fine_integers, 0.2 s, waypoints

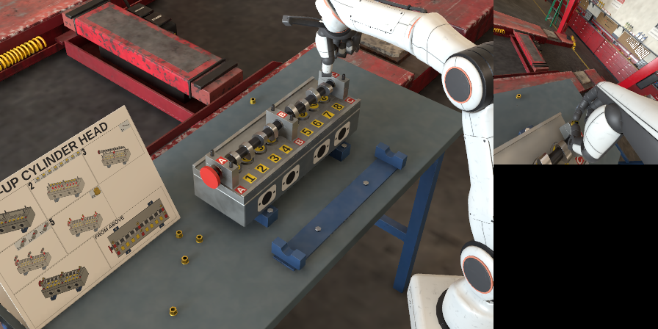R 373 -616 188, 0 0 -100, -12 -99 0, 0, tips 21 50 155, 27 79 157, 9 63 99, -14 58 88, -31 58 80. Base. Camera 478 805 1178, 5 -73 -68, -100 -7 0
37257,-61595,18769,-31346,1882,29,0,2148,5021,15494,2724,7887,15710,911,6270,9885,-1367,5820,8844,-3061,5771,7977,0,0,0

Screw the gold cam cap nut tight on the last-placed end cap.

37263,-61541,18696,-31343,1884,48,0,2649,5270,15351,2607,7704,15577,911,6268,9809,-1378,5767,8816,-3003,5773,7935,1,1,1
